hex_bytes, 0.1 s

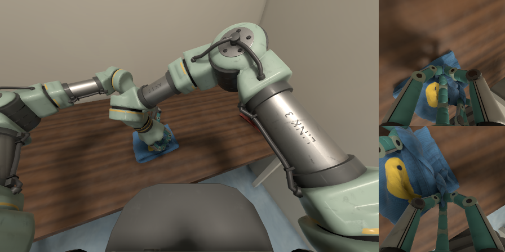R -109 427 324, 22 94 25, 81 -3 -59, 2, tips 0 -6 147, 8 5 144, -8 8 148. L -166 427 449, 36 93 5, 84 -35 42, 3, tips 0 13 144, 7 -1 147, -8 -1 146. Base. Head 0 45. Camera 1286, 0 71 70, 100 0 0

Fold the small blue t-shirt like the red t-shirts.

7C87D478482C7A980DB208008008008008008008008008007F27BE7808688017F7B7A800800800800800800800800800800800800800800
